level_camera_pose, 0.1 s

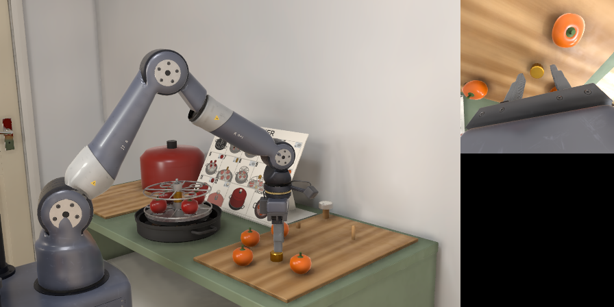R 106 504 1322, 1 100 0, -14 0 -99, 54. Base. Camera 562, -1 20 98, 100 3 0
R526626580501600500486500401054 B500500500

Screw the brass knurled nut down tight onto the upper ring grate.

R526627581
